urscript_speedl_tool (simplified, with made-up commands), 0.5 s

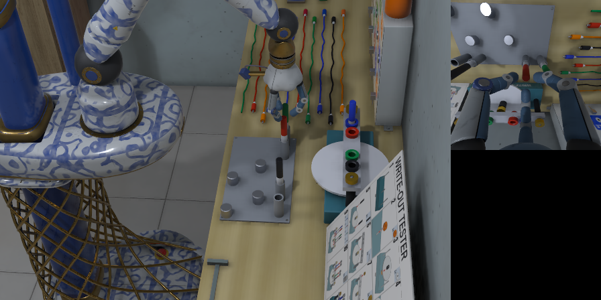R 59 1145 1354, 0 100 0, 59 0 81, 30, tips 0 -23 147, 20 12 147, -20 11 147. Base. Camera 1302, -5 68 73, 100 7 0

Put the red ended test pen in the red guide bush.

speedl(in_tool([0.000, 0.000, 0.014, 0.00, 0.00, 0.00]), a=5)
rq_move(201)
set_thumb([0.000, 0.000, 0.000])
set_index([0.000, 0.000, 0.000])
set_middle([0.000, 0.000, 0.000])
set_base([0.000, 0.000, 0.000])
